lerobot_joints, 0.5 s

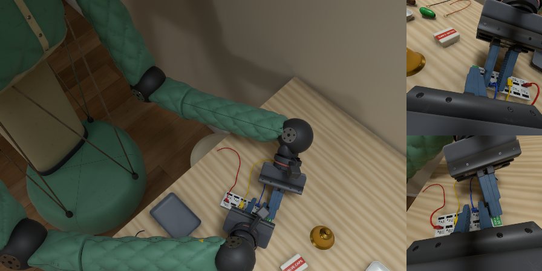R joints 36 11 -38 78 -99 79 -68, 799 104 32, -18 80 -57, 98 21 0, 18. L joints 21 -1 4 90 51 -91 114, 837 108 29, 25 -78 -57, -95 -30 -1, 0. Torso joints 755. Camera 904 -238 1025, -30 37 -88, 80 61 -2
{"right_j1.pos": 35.9, "right_j2.pos": 11.2, "right_j3.pos": -37.7, "right_j4.pos": 78.4, "right_j5.pos": -99.5, "right_j6.pos": 79.3, "right_j7.pos": -68.0, "right_grip.pos": 16, "left_j1.pos": 20.9, "left_j2.pos": -0.9, "left_j3.pos": 4.0, "left_j4.pos": 89.7, "left_j5.pos": 50.8, "left_j6.pos": -90.7, "left_j7.pos": 113.7, "left_grip.pos": 0, "t1.pos": 755.3}

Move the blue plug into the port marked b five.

{"right_j1.pos": 36.0, "right_j2.pos": 11.4, "right_j3.pos": -37.7, "right_j4.pos": 78.8, "right_j5.pos": -99.4, "right_j6.pos": 79.5, "right_j7.pos": -67.5, "right_grip.pos": 0, "left_j1.pos": 20.8, "left_j2.pos": -0.9, "left_j3.pos": 3.8, "left_j4.pos": 89.4, "left_j5.pos": 50.4, "left_j6.pos": -90.7, "left_j7.pos": 113.7, "left_grip.pos": 0, "t1.pos": 754.8}
